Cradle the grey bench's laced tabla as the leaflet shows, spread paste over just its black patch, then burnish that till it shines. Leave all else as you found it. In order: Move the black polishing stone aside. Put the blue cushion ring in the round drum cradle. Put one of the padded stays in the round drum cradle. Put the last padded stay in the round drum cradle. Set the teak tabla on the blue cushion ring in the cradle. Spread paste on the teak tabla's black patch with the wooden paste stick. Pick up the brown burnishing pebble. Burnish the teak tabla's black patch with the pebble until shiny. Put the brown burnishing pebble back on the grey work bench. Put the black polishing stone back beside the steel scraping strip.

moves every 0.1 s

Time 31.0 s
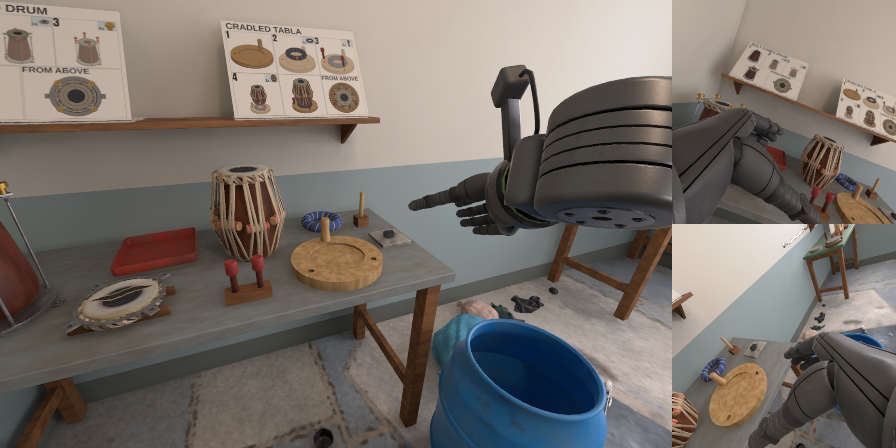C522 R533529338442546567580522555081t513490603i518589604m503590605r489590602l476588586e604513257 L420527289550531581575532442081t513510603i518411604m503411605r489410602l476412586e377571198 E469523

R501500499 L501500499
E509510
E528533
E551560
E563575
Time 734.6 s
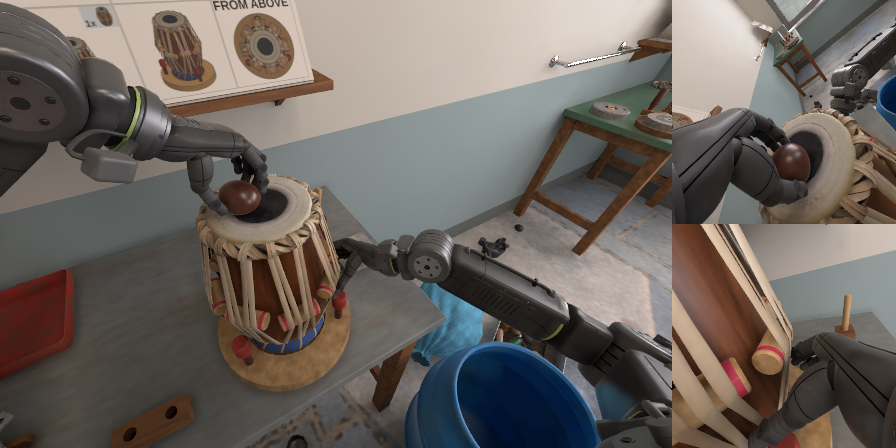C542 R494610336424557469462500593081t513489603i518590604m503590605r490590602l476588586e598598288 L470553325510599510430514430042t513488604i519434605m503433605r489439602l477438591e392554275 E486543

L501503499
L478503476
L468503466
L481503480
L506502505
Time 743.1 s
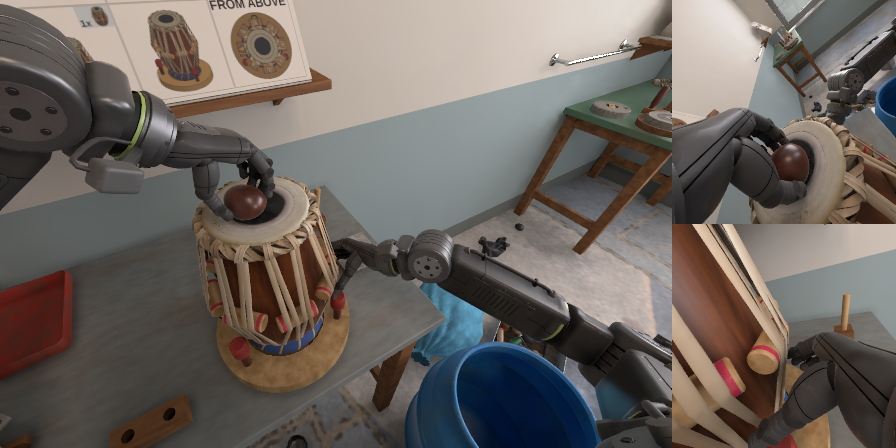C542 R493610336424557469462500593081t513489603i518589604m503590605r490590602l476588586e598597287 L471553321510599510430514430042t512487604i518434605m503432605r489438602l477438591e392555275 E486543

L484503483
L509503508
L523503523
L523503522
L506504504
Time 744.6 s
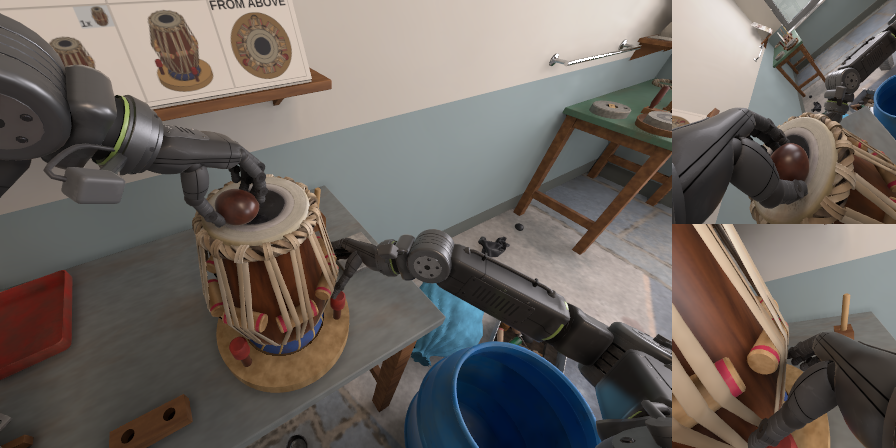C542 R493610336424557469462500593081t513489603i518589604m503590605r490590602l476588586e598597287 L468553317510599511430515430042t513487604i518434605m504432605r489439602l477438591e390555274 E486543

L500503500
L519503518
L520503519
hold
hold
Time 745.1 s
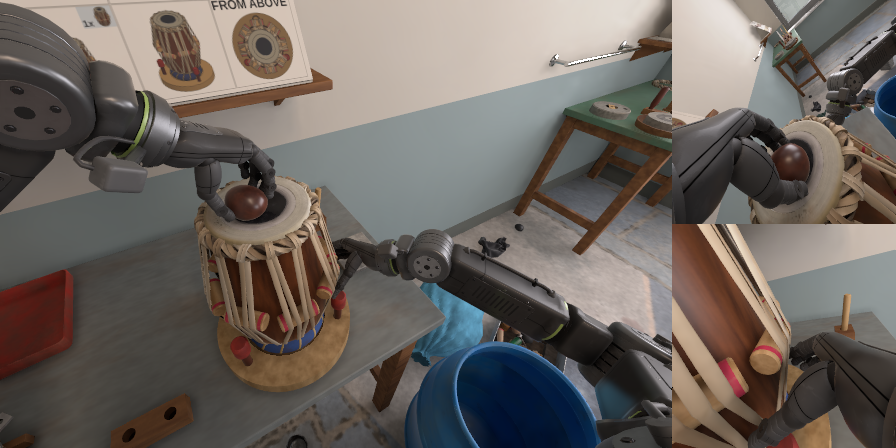C542 R493610336424557469462500593081t513489603i518589604m503590605r490590602l476588586e598598288 L472553321510599510430514430042t513488604i518434605m504433605r489439602l477438591e393555276 E486543

hold
hold
L493503491
L478503477
L480503477t501468491
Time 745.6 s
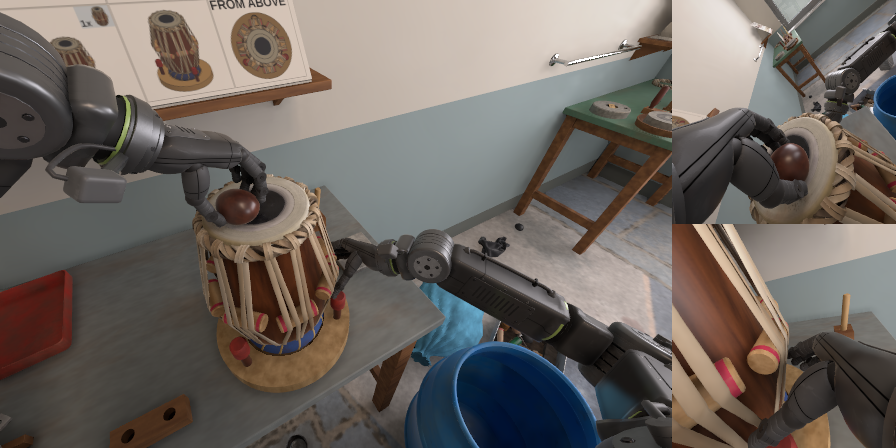C542 R493610336424557469462500593081t513489603i518589604m503590605r490590602l476588586e598597287 L469553318510599510430515430042t513487604i518434605m504432605r489439602l477438591e390555274 E486543

L497503495
L519503517
L533503531
L523503521499499500500
L497503496
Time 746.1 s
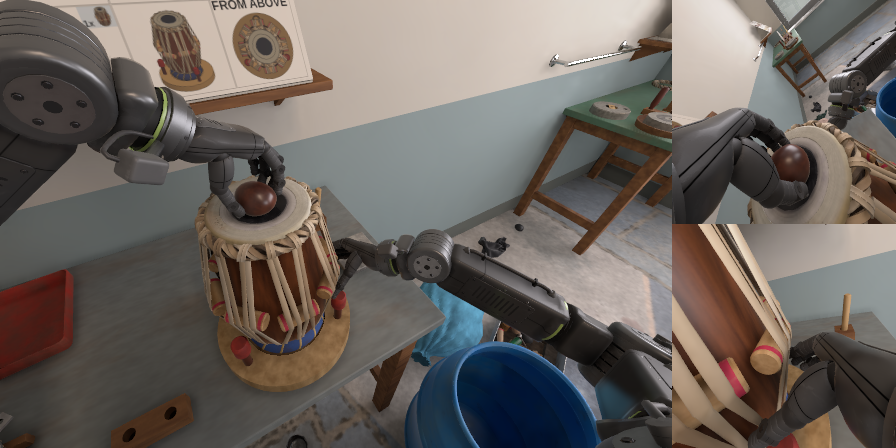C542 R493610336424557469462500593081t513489603i518589604m503590605r490590602l476588586e598598287 L474553323510599510430514430042t513489604i518435605m504433605r489439602l477438591e395554278 E486543

L477503476
L473503471
L487503486
L512503511
L524503523
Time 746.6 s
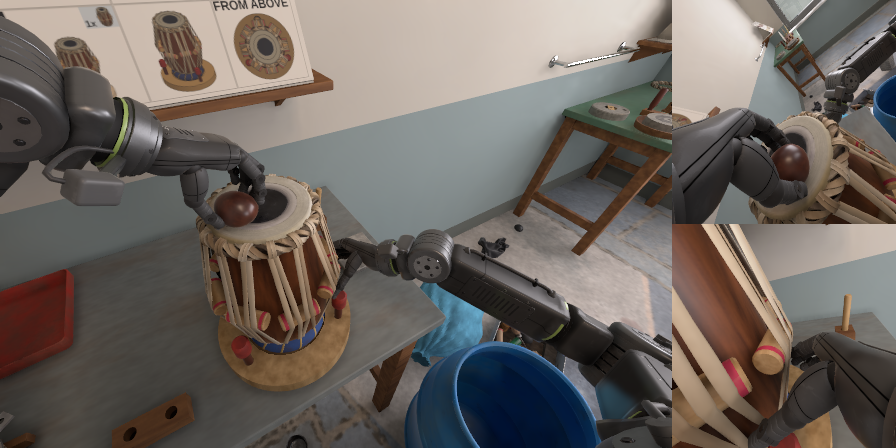C542 R494610336424557469462500593081t513489603i517590604m503590605r490590602l476588586e599598288 L471553319511599510431515430042t512488604i518434605m504433605r489439602l477438591e391555274 E486543

L521503519
L501503500
L479503478
L475503475
L488503487
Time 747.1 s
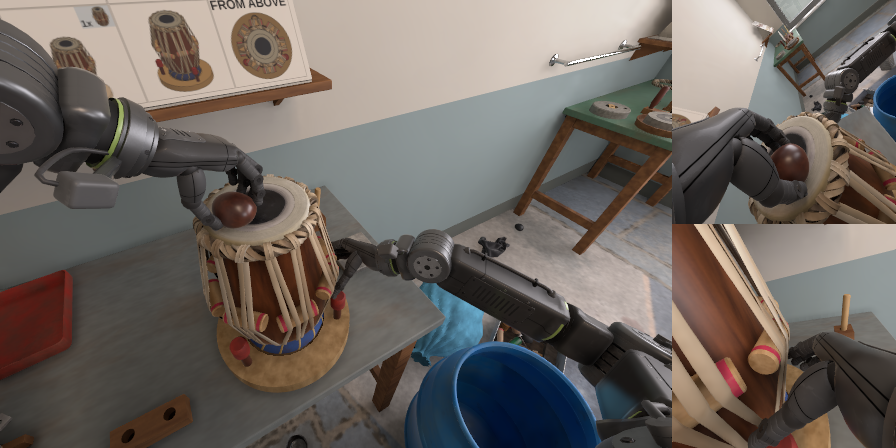C542 R494610336424557469462500593081t513489603i518589604m503590605r490590602l476588586e598598287 L468553316510599510431515430042t512488604i518434605m504432605r489439602l477438591e390555273 E486543

L510503509
L530503528
L527503525
L504503503
L481503479
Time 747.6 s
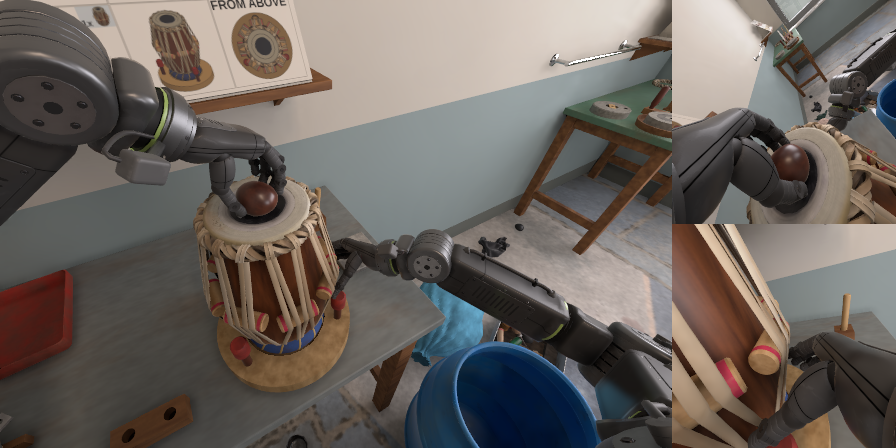C542 R493610336424557469462500593081t513489603i518589604m503590605r490590602l476588586e598598287 L474553322510599510430514430042t512488604i518434605m504432605r489439602l477438591e395554278 E486543

L467503467
L478503477
L503503503
L523503522
L528503527
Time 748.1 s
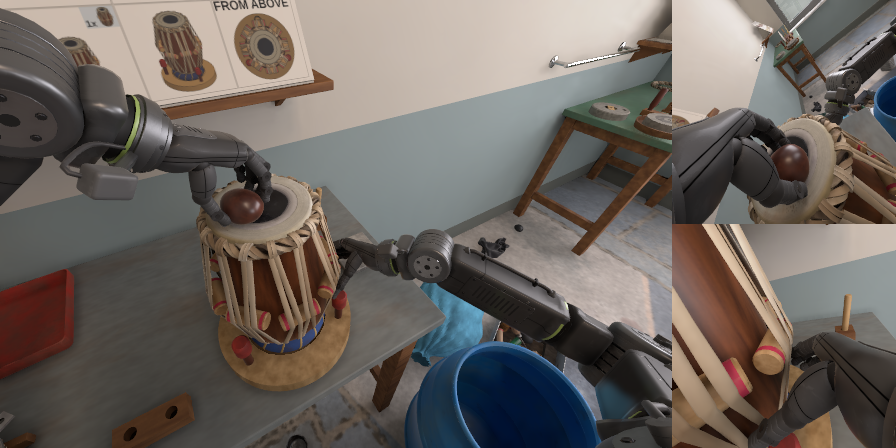C542 R494610336424557469462500593081t513489603i517590604m503590605r490590602l476588586e598598288 L472553320510599510430514430042t512488604i518434605m504433605r489439602l477438591e392555275 E486543

L513503511
L488503486
L477503475
L480503479
L499503498
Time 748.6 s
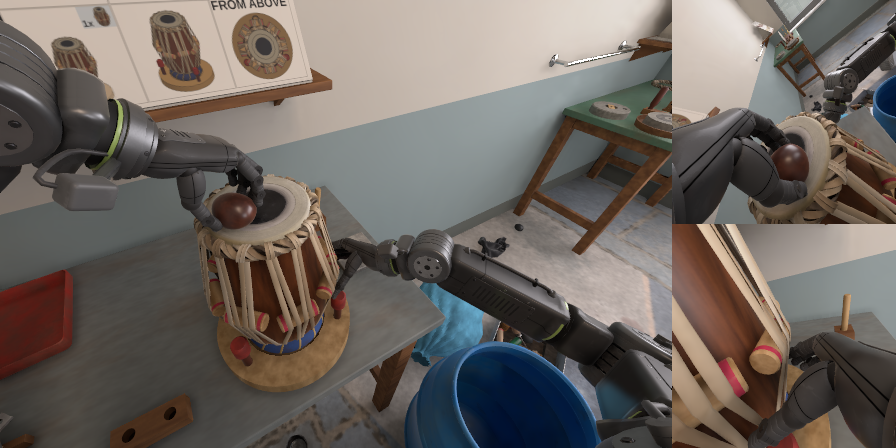C542 R494610336424557469462500593081t513489603i518589604m503590605r490590602l476588586e598598288 L469553316510599510431515430042t512488604i518434605m504432605r489439602l477438591e390555273 E486543

L521503520
L525503524
L513503511
L490503488
L471503470
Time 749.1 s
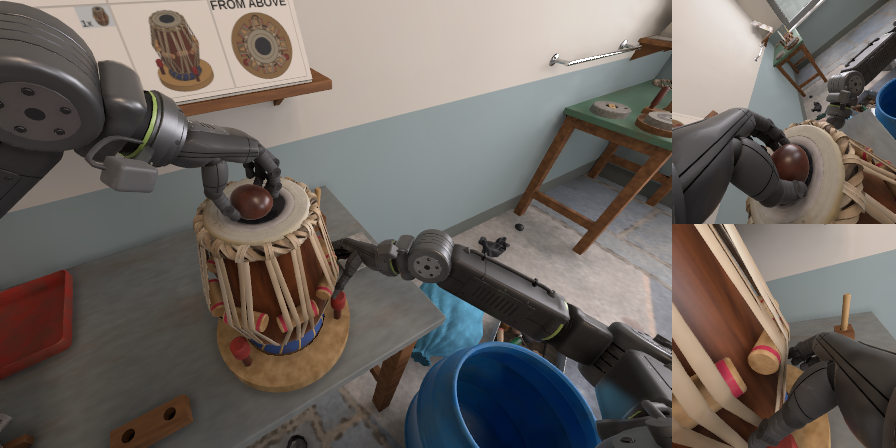C542 R493610336424557469462500593081t513489603i518589604m503590605r490590602l476588586e598598287 L472553319510599510430514430042t512488604i518434605m504432605r489438602l477438591e393554277 E486543

L474503473
L495503495
L519503518
L533503532
L523503521
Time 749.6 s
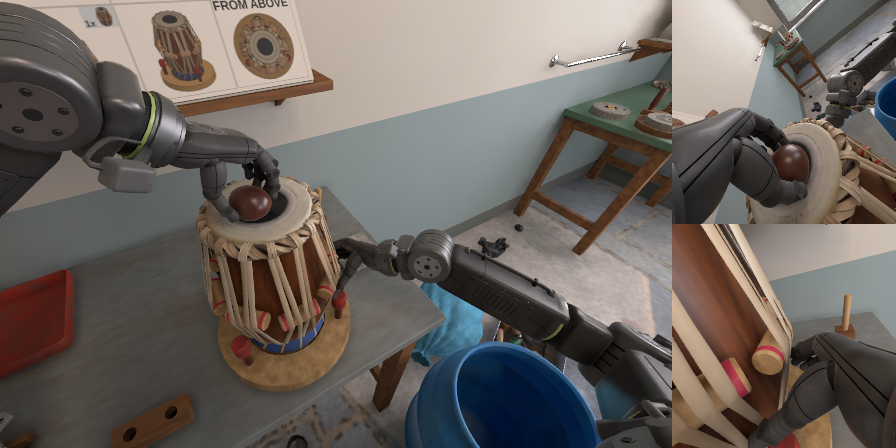C542 R494610336424557469462500593081t513489603i518590604m503590605r490590602l476588586e598598288 L474553322510599510430514430042t512488604i518434605m504433605r489439602l477438591e394554277 E486543

L497503495
L477503476
L472503471
L487503486
L512503511
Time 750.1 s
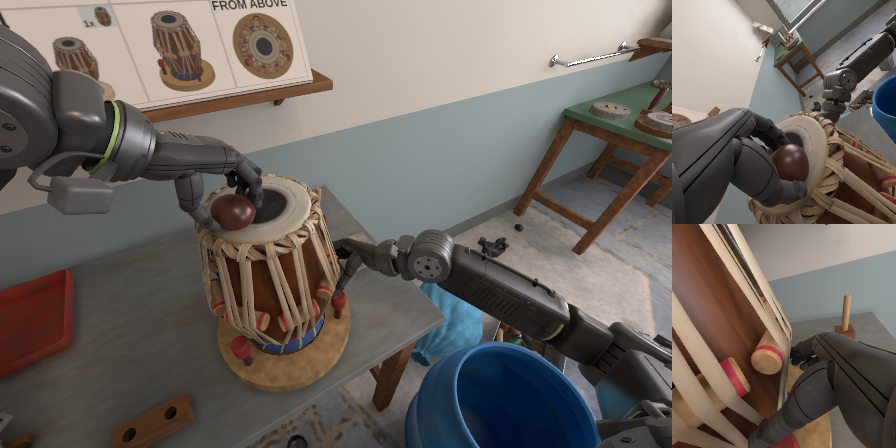C542 R494610336424557469462500593081t513489603i518589604m503590605r490590602l476588586e599598288 L469553316511599511431515430042t512488604i518434605m504432605r489439602l477438591e390555273 E486543

L524503523
L521503519
L502503500
L480503478
L475503475
